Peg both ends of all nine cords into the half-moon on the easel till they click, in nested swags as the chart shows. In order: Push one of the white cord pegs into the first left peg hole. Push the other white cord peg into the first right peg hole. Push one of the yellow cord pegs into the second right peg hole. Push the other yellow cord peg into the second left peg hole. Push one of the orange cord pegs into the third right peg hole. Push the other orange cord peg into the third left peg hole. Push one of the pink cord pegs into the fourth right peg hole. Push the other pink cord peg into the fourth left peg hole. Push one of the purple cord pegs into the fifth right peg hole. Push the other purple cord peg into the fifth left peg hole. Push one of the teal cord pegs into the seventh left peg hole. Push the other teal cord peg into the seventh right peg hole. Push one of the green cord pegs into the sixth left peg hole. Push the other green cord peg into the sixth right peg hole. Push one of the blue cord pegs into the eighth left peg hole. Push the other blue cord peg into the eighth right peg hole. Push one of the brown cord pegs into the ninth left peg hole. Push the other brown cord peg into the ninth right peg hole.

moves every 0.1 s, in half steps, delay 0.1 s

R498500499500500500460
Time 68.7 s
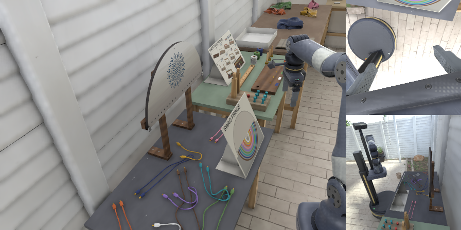C535 R605660491499600501507500600110e611588407

R488506493500500500460
R473514483501500503460
R453524472500500504460
R437534466500498504460
R424540459501498507460
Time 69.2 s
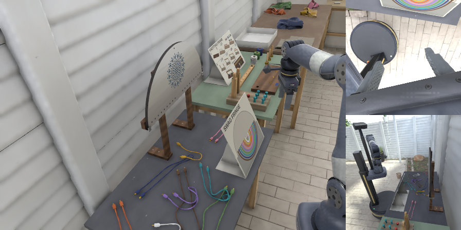C535 R598665487497600500507500600076e610588405

R416546454500498509460
R412548452500498509460
R412546452500500509500
R411546450500500509500
R412548452500498509500
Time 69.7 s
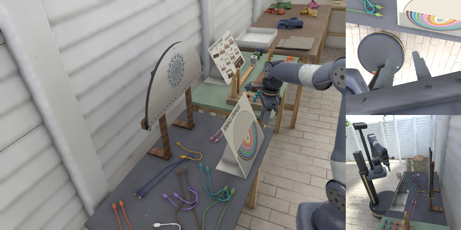C535 R574678475490600500506500600031e605587401

R412548452500498509500
R412548452499498511500
R412546452499498511500
R412546452501498512500
R412546452501498512500
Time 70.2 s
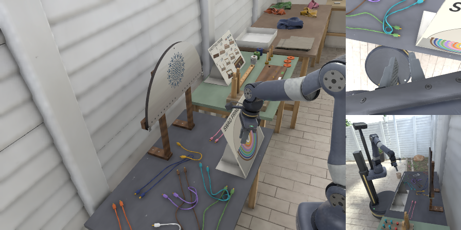C535 R549691462482598500504501600023e598588401

R412548452501498512500
R414548453499498511500
R412546452499498511500
R411546454501498512500
R411546454501498512500
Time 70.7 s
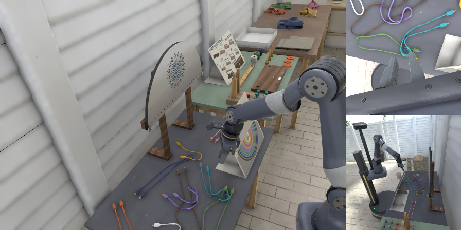C535 R525704449472596500502501600023e587591404

R411548454501498512500
R411548454501498512500
R411546454501498510500
R411544454501498510500
R411546454499498511500
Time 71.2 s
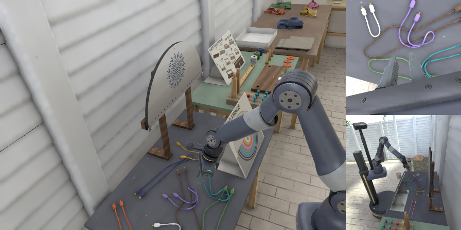C535 R500718436464593500501500600023e570599405

R411546454499498511500
R411546454501498512500
R413546455501500510500
R415548456500500509500
R412552457500498509500
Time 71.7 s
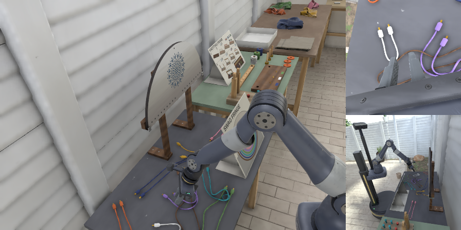C535 R475731424456590500500500600023e553611402

R424554463500498509500
R442554473501498507500
R460546485501498507500
R478534495
R491520500
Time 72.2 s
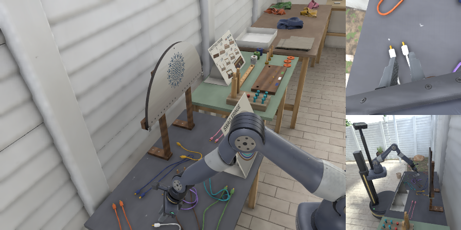C535 R459745416451587499498500600023e539627399

hold
R500500500
hold
hold
R499506502
R495518502499502502500
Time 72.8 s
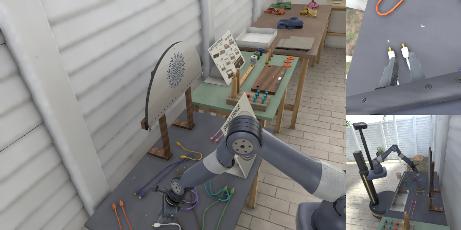C535 R458747416450587499498500600023e537630400

R490530501
R487538502501502503500
R487538502
R491532500
R496520500
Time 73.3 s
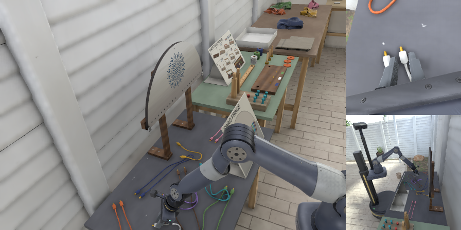C535 R455757417449586500500500600023e533637401

R499510502
R499502502
hold
hold
R503498499500500500477
hold
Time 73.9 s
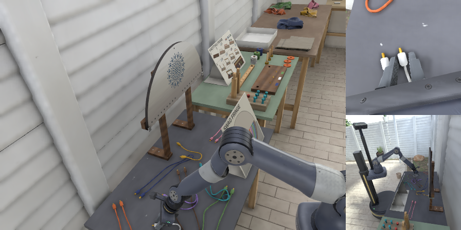C535 R454759417449586500500500600023e532640401

hold
hold
hold
hold
R500494500
R500482500
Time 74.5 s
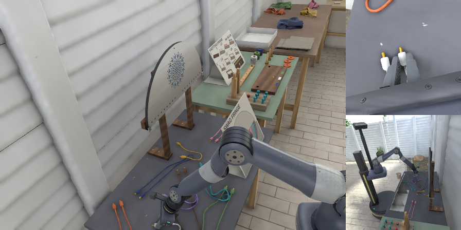C535 R454759417449586500500500600013e532640401

R502466501
R503444499
R503432499
R502446501
R502470501
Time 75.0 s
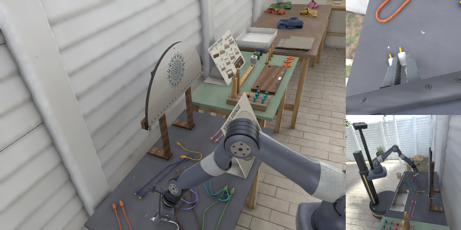C535 R454746417449586500500500600013e536632400

R500486500
hold
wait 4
R504498500
R504496500
hold
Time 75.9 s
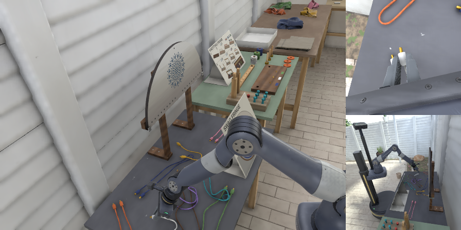C535 R454744417449586500500500600013e537630399

hold
R503496499
R509482496
R518464492
R525442488
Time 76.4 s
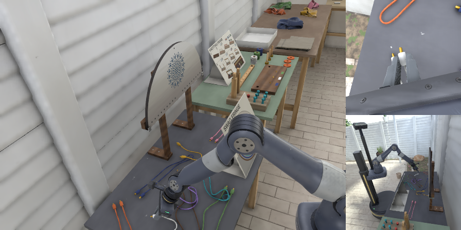C535 R455741416449586500500500600013e538628399

R531428485
R536420481
R538414480
R538410480
R540412481
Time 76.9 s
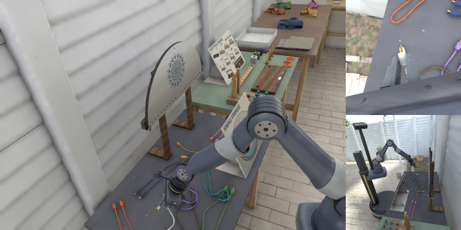C535 R464720411449586500500500600013e550611394

R540410481
R538412480
R539410478
R538412480
R540412481
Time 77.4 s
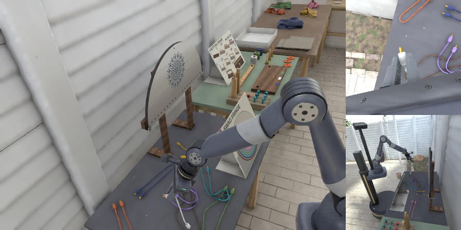C535 R475696405449586500500500600013e568596388

R537414482
R535424482
R528436486
R519452490
R513470493
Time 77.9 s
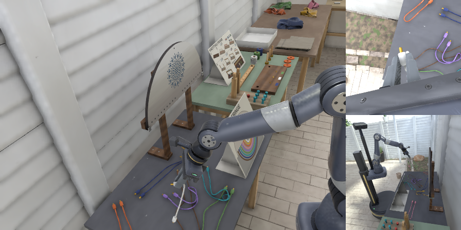C535 R483675400449586500499500600013e586587383

R506484497
hold
hold
hold
hold
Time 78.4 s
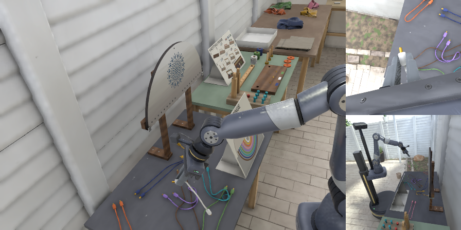C535 R484673399449586500499500600013e589586382

hold
B501498498
B505492491
B512482479
B519471467
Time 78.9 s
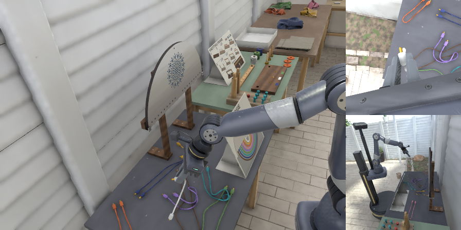C535 R484672404449586501501500600013e588586383

B524461457
B528454449
B531449443
B532447441
B531448441
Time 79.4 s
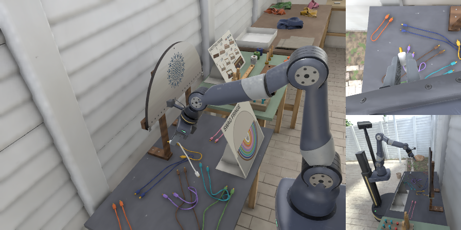C535 R480673456450586510520500598013e579586413

B530449443
B528454448
B524460455
B519469465
B513480477
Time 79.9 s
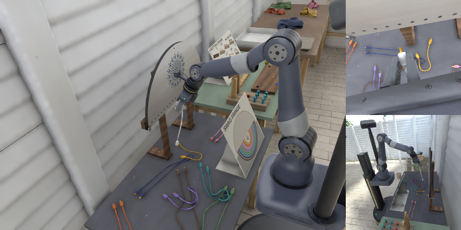C535 R487673511453586519538501592013e576586451

B506491488
hold
R502498494502500500500
hold
hold
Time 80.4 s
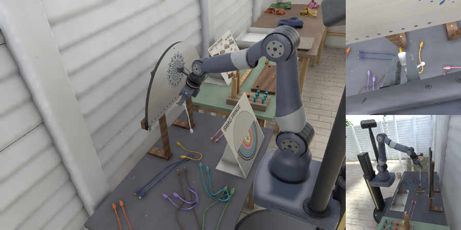C535 R489673518454586521541500591013e577586458

hold
hold
hold
E510502
E534508
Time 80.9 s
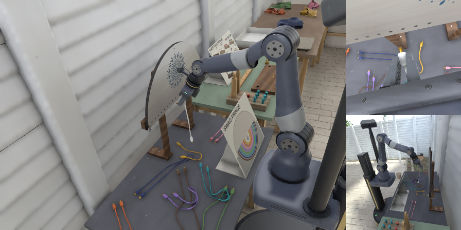C535 R489673518454586521541500591013e577586458

E568516
E599524
E620529
E627530
E616527
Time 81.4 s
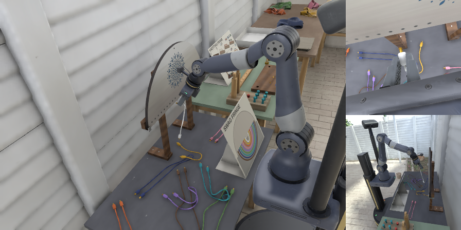C535 R489673518454586521541500591013e577586458

E589521
E553512
hold
hold
hold
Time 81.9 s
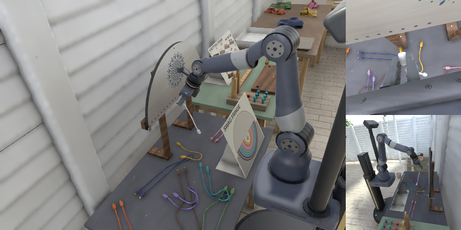C535 R489673518454586521541500591013e577586458

hold
hold
hold
hold
hold
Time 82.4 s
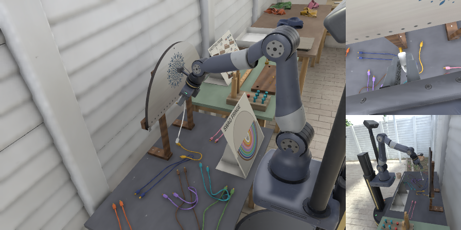C535 R489673518454586521541500591013e577586458

hold
hold
hold
hold
hold
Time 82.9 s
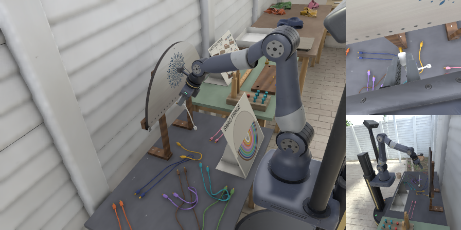C535 R489673518454586521541500591013e577586458

hold
hold
hold
hold
hold
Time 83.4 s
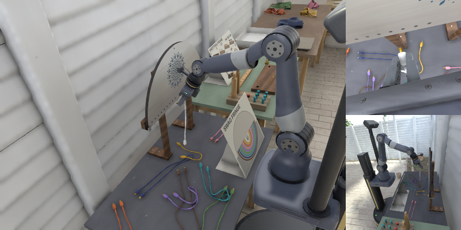C535 R489673518454586521541500591013e577586458

hold
hold
hold
hold
hold
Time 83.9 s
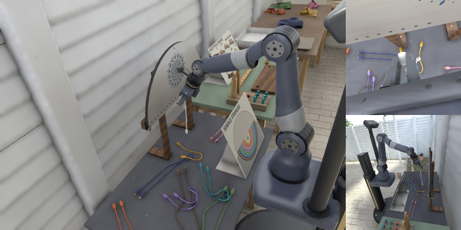C535 R489673518454586521541500591013e577586458

hold
hold
hold
hold
hold
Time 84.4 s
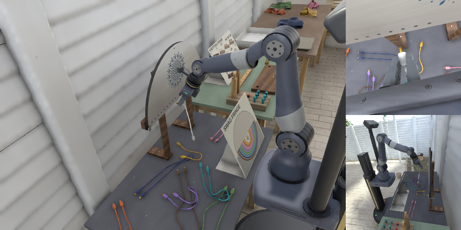C535 R489673518454586521541500591013e577586458

hold
hold
hold
hold
hold
